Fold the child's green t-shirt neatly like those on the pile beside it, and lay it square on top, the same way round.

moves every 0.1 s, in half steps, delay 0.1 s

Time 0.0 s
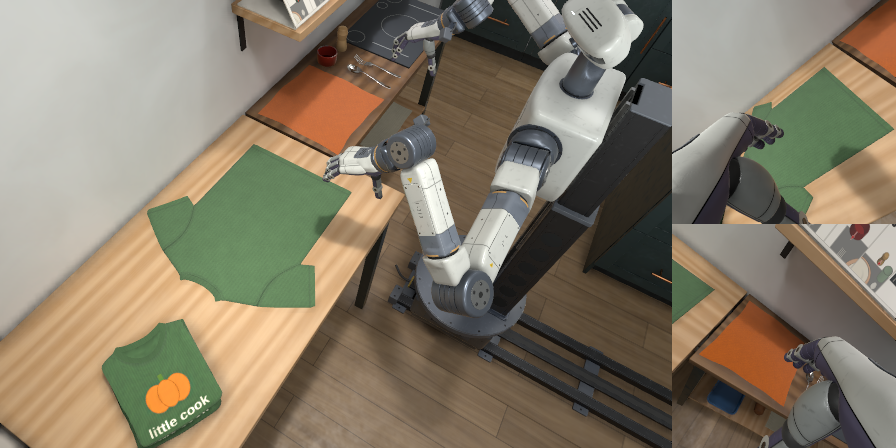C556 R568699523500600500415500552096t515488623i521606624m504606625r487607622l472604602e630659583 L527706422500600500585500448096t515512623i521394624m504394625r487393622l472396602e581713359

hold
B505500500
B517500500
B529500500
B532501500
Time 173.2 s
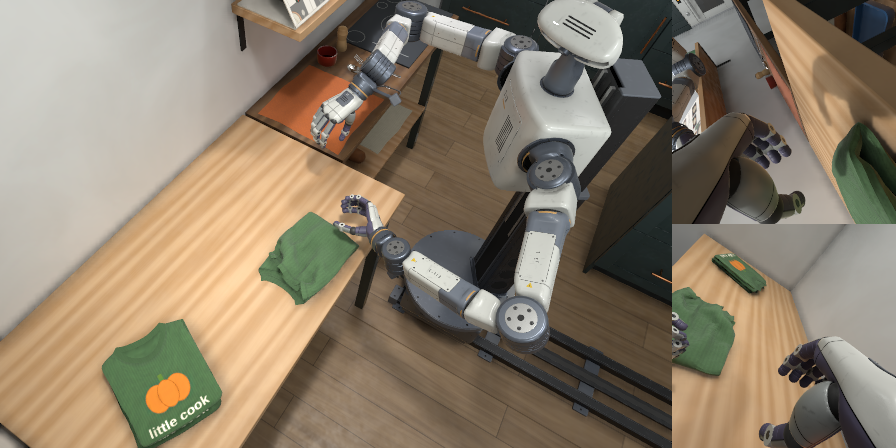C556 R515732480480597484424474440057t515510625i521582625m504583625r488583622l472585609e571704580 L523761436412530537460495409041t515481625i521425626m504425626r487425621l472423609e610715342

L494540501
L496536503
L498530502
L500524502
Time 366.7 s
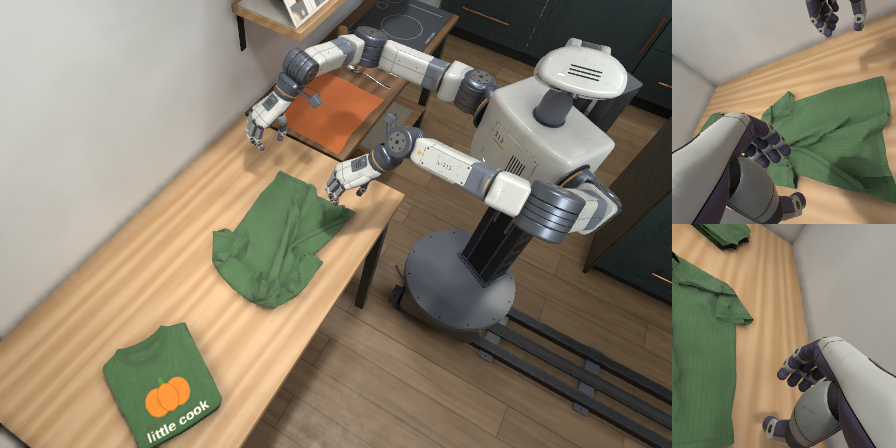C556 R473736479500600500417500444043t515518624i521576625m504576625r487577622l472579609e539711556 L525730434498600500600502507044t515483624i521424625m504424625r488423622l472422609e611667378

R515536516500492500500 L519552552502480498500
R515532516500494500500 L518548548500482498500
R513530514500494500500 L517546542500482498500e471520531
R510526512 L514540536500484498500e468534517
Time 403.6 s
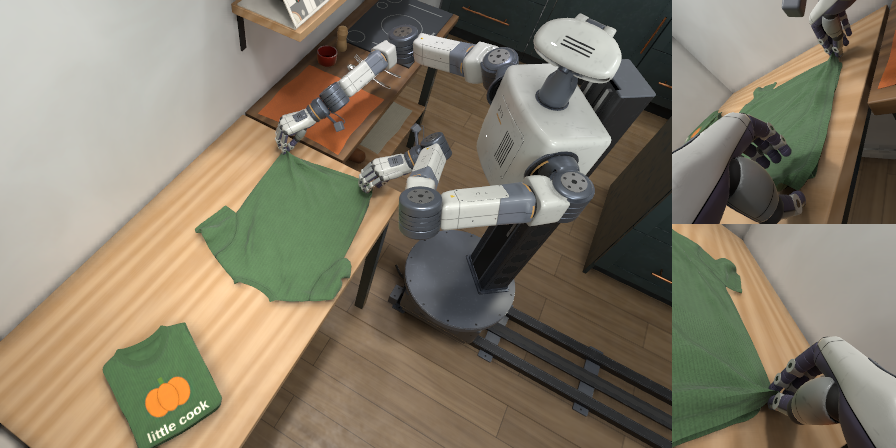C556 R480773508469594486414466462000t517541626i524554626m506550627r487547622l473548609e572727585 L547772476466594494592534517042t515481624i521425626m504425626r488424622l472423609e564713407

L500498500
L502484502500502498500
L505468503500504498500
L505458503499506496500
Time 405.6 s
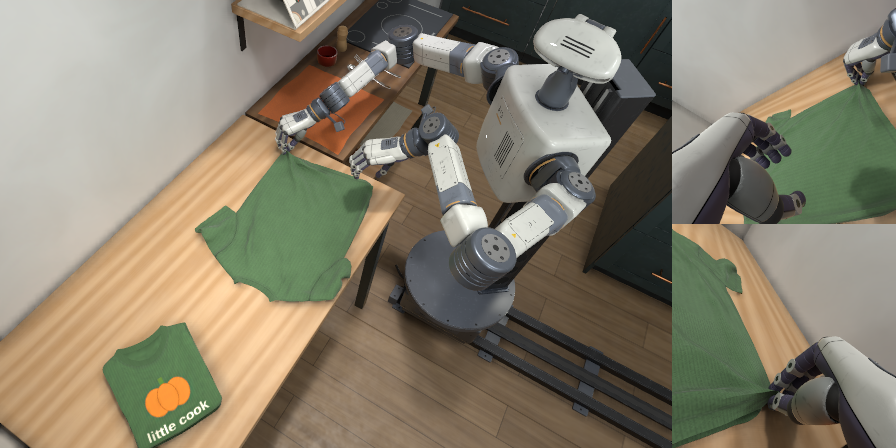C556 R480773508468594486414466462000t517541626i524554626m506550627r487547622l473548609e572727585 L537726448481598499597518484042t515481624i521425626m504425626r488424622l472423609e584689364

L456456420499514494500e555496450
L457458424499514492500
L455460426499514492500
L454462431499514494500
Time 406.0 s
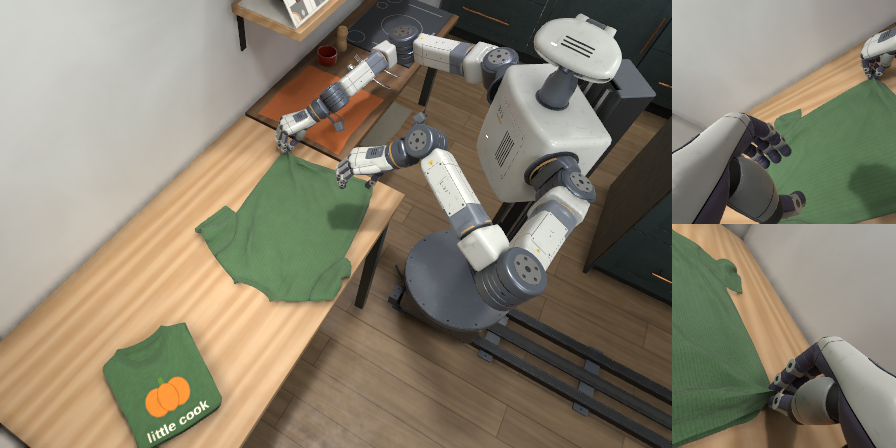C556 R480773508468594486414466462000t517541626i524554626m506550627r487547622l473548609e572727585 L527716430487599500596512473042t515481624i521425626m504425626r488424622l472423609e597688352

L455464435499514494500
L457466438499512494500
L456468441499512494500
L456470444499512494500
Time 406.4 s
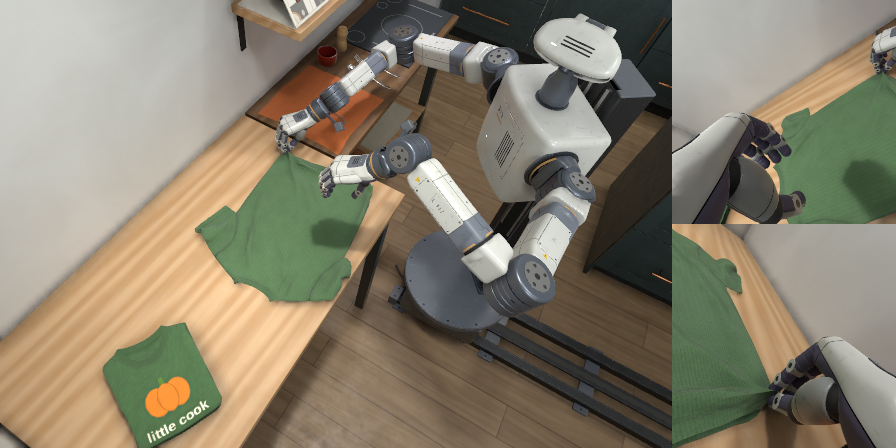C556 R480773508468594486414466462000t517541626i524554626m506550627r487547622l473548609e572727585 L519710419491600501593509465042t515481624i521425626m504425626r488424622l472423609e599688350

L459472448499512494500
L462472452497512496500
L464474455497512496500
L465478459499510496500
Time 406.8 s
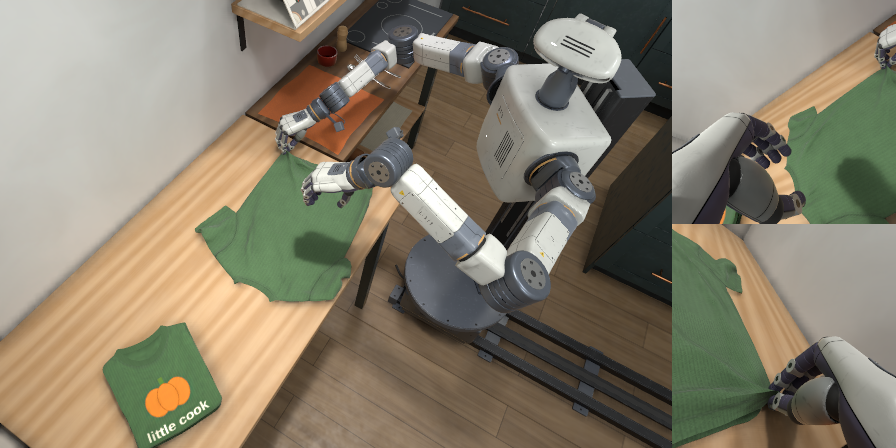C556 R480773508468594486414466462000t517541626i524554626m506550627r487547622l473548609e572727585 L511704408495600501590505457042t515481624i521425626m504425626r488424622l472423609e597688352

L467478461499508496500
L470480465499508496500e483484519
L472480466499508496500
L475482470497508496500
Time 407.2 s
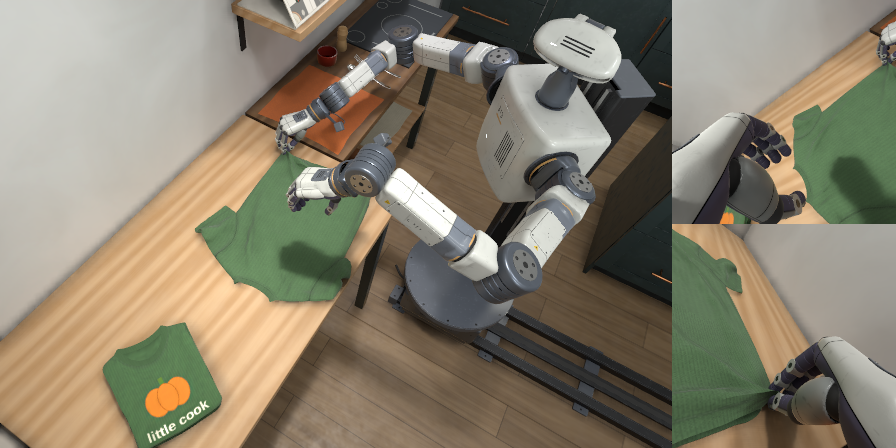C556 R480773508469594486414466462000t517541626i524554626m506550627r487547622l473548609e572727585 L504699400499600501587502451042t515481624i521425626m504425626r488424622l472423609e593686356

L478486475498506498500
L486492486
hold
L500500498500500500500
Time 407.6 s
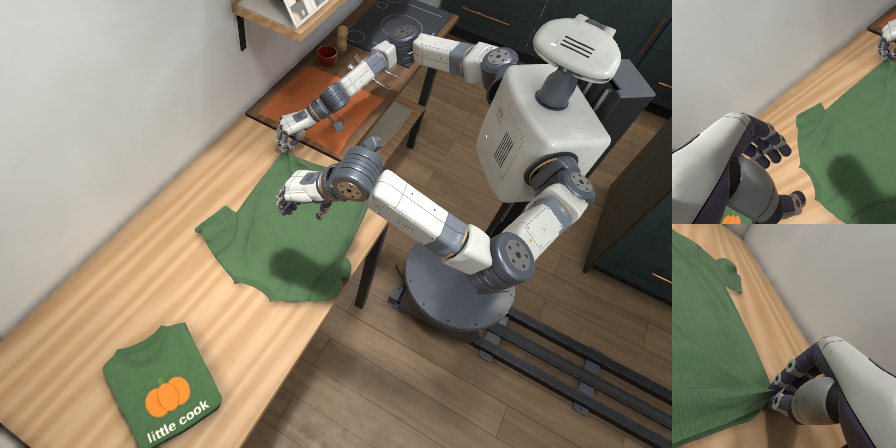C556 R480773508469594486414466462000t517541626i524554626m506550627r487547622l473548609e572727585 L500697396500600500586500448042t515481624i521425626m504425626r488424622l472423609e590684359

hold
hold
R500500498 L500500498
R499500496 L501500496 B500500499
R498500490500498500500 L505500491500498500500 B500500497
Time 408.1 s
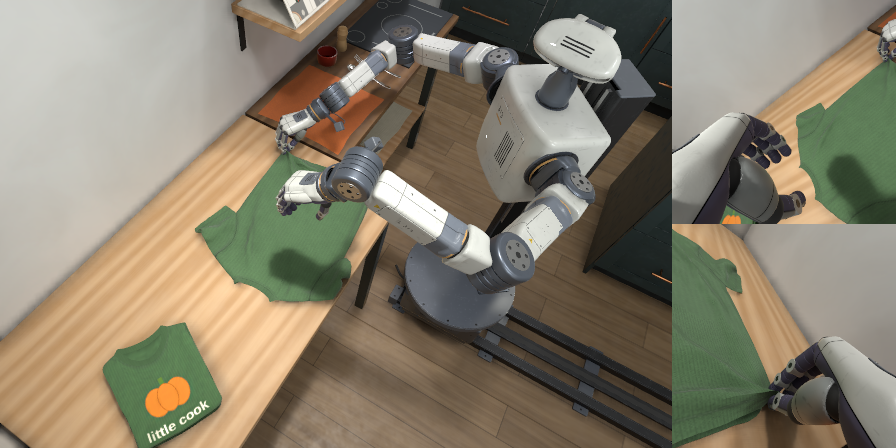C556 R480773508469594486414466462000t517541626i524554626m506550627r487547622l473548609e572727585 L500697396500600500586500448042t515481624i521425626m504425626r488424622l472423609e590684359

R498500486 L506500489 B500500494
R497500482500496500500 L508500485500498500500 B500500493
R495500481 L511500482500496500500 B500500492
R496500474500496500500 L512500478 B500500490
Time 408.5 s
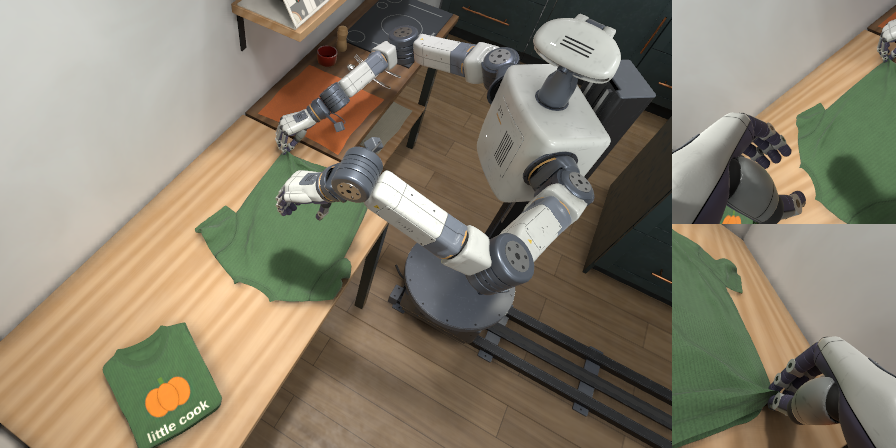C556 R480773508469594486414466462000t517541626i524554626m506550627r487547622l473548609e572727585 L500697396500600500585500448042t515481624i521425626m504425626r488424622l472423609e589684359

R495500468500496500500 L514500473500494500500 B500500488
R494500466500494500500 L515500471500494500500 B500500486
R494500463500494500500 L519500466500494500500 B500500485
R493500461500494500500 L520500464500494500500 B500500484
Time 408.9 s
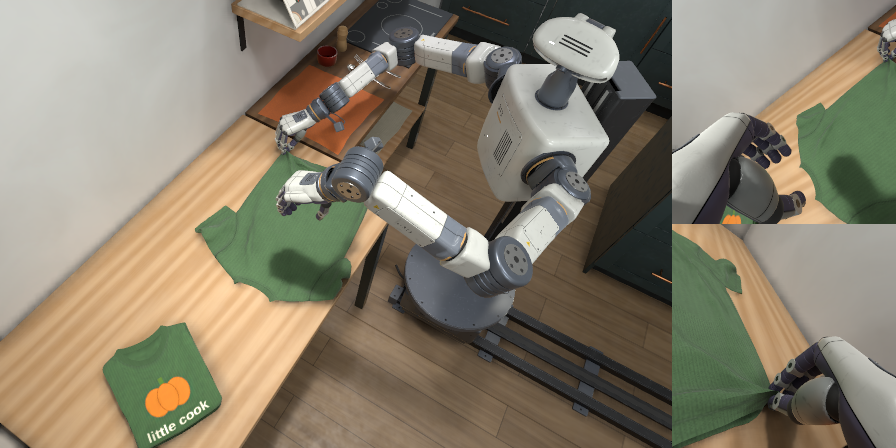C556 R480773508468594486414466462000t517541626i524554626m506550627r487547622l473548609e573728584 L500697396500600500586500449042t515481624i521425626m504425626r488424622l472423609e589685358

R494500454500492500500 L522500460500492500500 B500500483
R492500453500492500500 L521500458500492500500 B500500482
R492500451500492500500 L523500456500492500500e530500475 B500500480
R491500447500492500500 L525500453500492500500 B500500479
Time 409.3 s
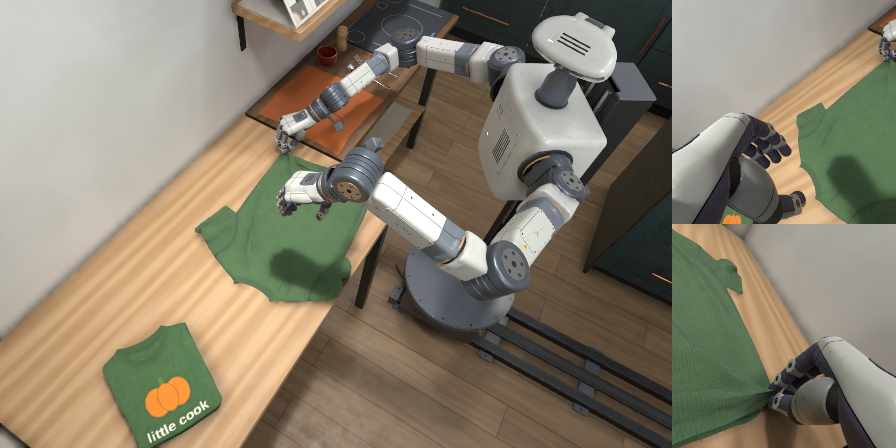C556 R480773508469594486414466462000t517541626i524554626m506550627r487547622l473548609e574729583 L500697396500600500586500449042t515481624i521425626m504425626r488424622l472423609e588686356

R491500445500492500500 L527500453500492500500 B500500478
R492500442500490500500 L528500451500490500500 B500500478
R492500440500490500500 L528500449500490498500 B500500477
R490498441500490500500 L528500447500490498500 B500500476
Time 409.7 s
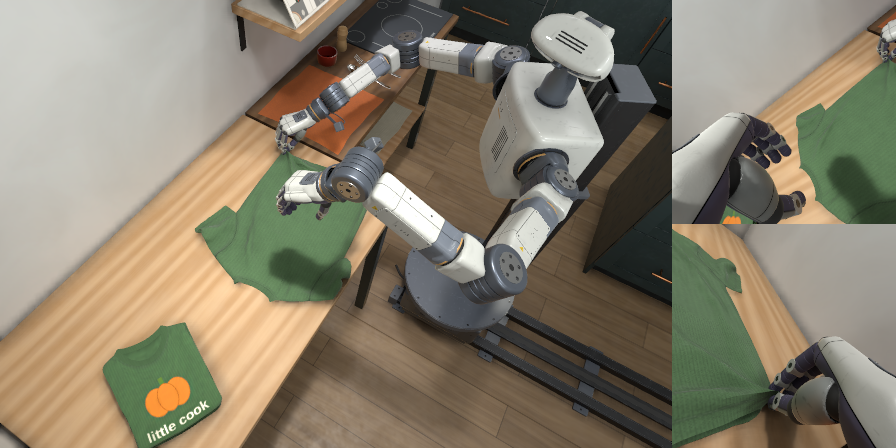C556 R480773508469594486414466462000t517541626i524554626m506550627r487547622l473548609e576729581 L500697396500600500586500449042t515481624i521425626m504425626r488424622l472423609e586688355

R490500439500490500500 L530500446500490500500 B500500476
R490500439500490500500 L530500446500490500500 B500500476
R491500437500490500500 L531498444500490500500 B500500475
R489498437500490500500 L531500444500490500500 B500500475
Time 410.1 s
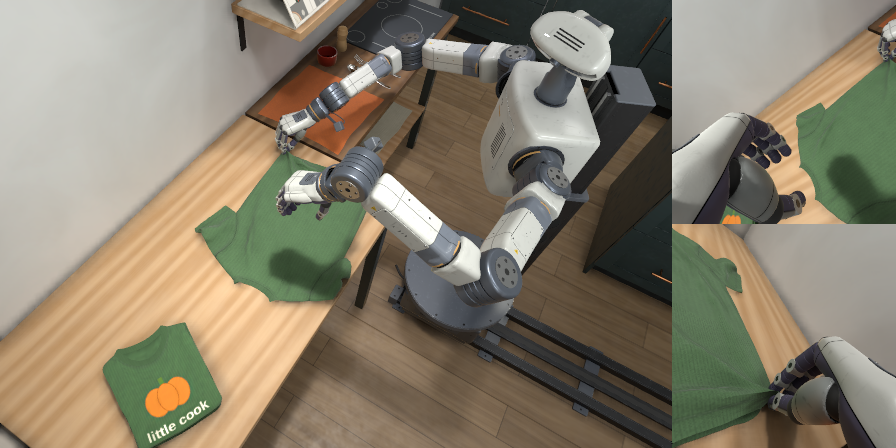C556 R480773508469594486414466462000t517541626i524554626m506550627r487547622l473548609e578729579 L500697396500600500586500448042t515481624i521425626m504425626r488424622l472423609e584690354

R492500439500490500500 L530500446500490500500e538502473 B500500475
R492500439500490500500 L530500446500490500500 B500500476
R492502439500490500500 L530500446500490500500 B500500476
R490500439500490500500 L528500449500490500500 B500500476
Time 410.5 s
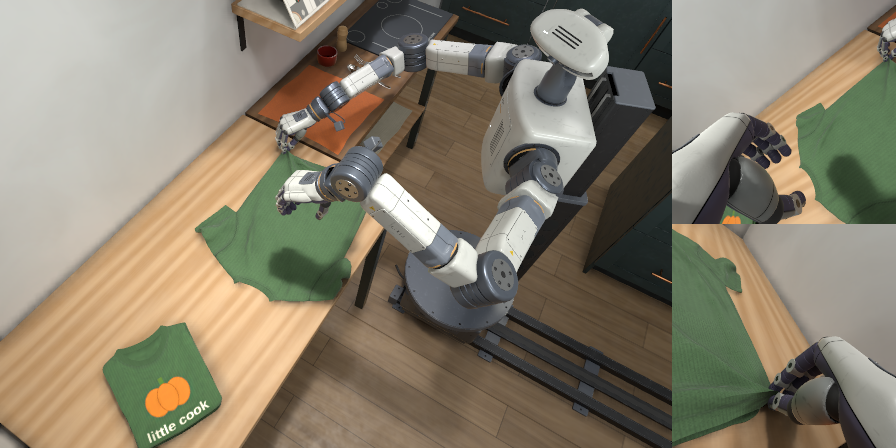C556 R480773508469594487414466462000t517541626i524554626m506550627r487547622l473548609e580728576 L500697396500600500586500448042t515481624i521425626m504425626r488424622l472423609e583692354

R490500441500490500500 L528500449500490500500 B500500476
R490498443500492500500 L528500449500492500500 B500500477
R491500445500492500500 L526500451500492500500 B500500479
R491500447500492500500 L525500453500492500500 B500500479
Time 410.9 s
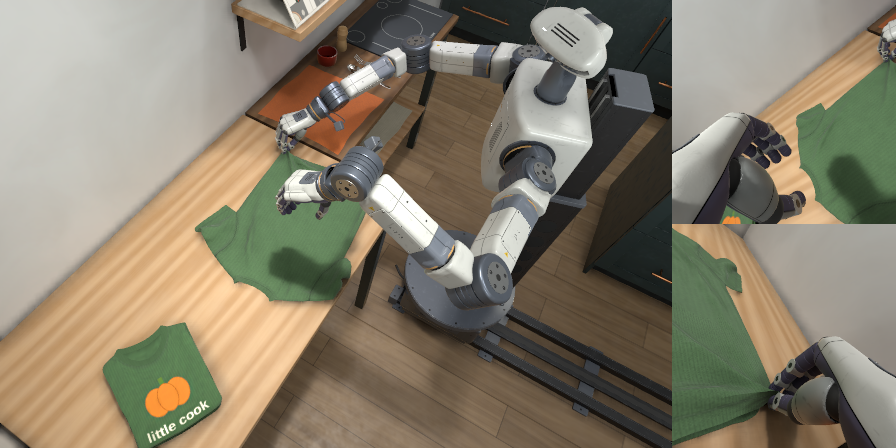C556 R480773509469594487414466463000t517541626i524554626m506550627r487547622l473548609e582727573 L500697397500600500585500448042t515481624i521425626m504425626r488424622l472423609e582694354

R492500451500492500500 L523500456500492498500 B500500480
R492500455500492500500 L522500460500492498500 B500500482
R493500457500492502500 L520500462500492500500 B500500483
R495500458500494500500 L520500464500494500500 B500500484
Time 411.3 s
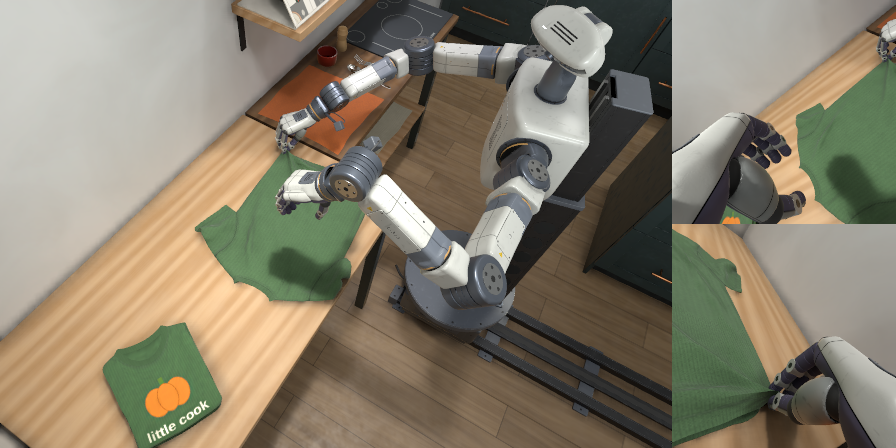C556 R480773509469594487414466463000t517541626i524554626m506550627r487547622l473548609e584727571 L500697397500600500585500448042t515481624i521425626m504425626r488424622l472423609e580696355

R494500463500494500500 L519500466500494500500 B500500485
R494500466500494500500 L515498471500494500500 B500500487
R495500470500494500500 L512500474 B500500488
R496500474 L511500478498496500500 B500500490
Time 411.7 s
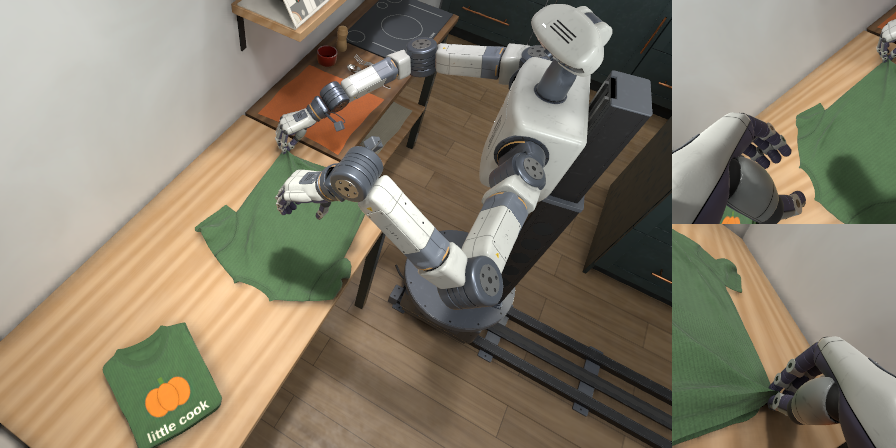C556 R480773509469594487414466462000t517541626i524554626m506550627r487547622l473548609e585726569 L500697397500600500586500448042t515481624i521425626m504425626r488424622l472423609e579697356

R496500478500498500500 L511500480 B500500491
R497500484500498500500 L510500484500496500500 B500500493
R498500488 L506500489 B500500495
R499498492500498500500 L503500493 B500500497
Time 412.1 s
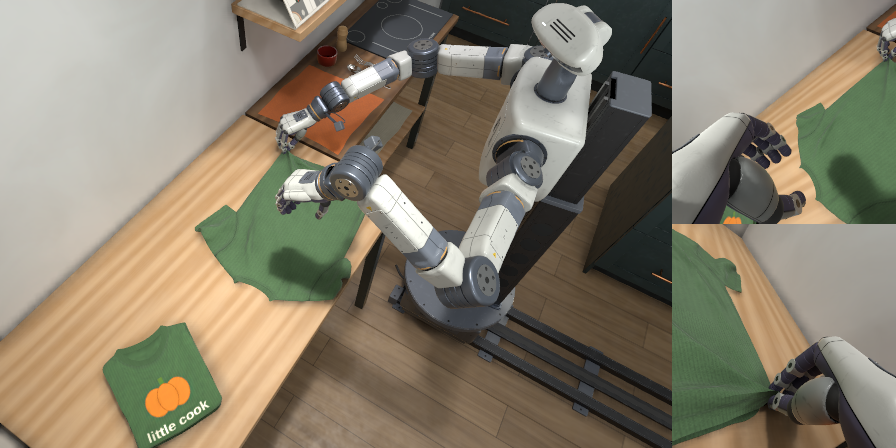C556 R480773509469594487414466463000t517541626i524554626m506550627r487547622l473548609e586726567 L500697397500600500586500448042t515481624i521425626m504425626r488424622l472423609e578698356

R499500494
hold
hold
hold
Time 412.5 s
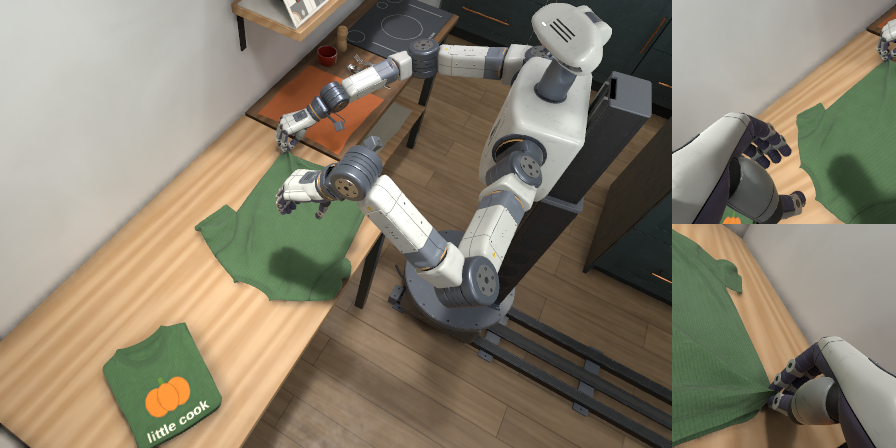C556 R480773509469594487414466463000t517541626i524554626m506550627r487547622l473548609e586726567 L500697397500600500585500448042t515481624i521425626m504425626r488424622l472423609e578698356

R500500500
R500498500 L500502500
Re498504502 L500510500e500510500
Re499510504 L500520500e500522500
Re499514506 L500528500e498530500
Re499516506 L500532500e500532500
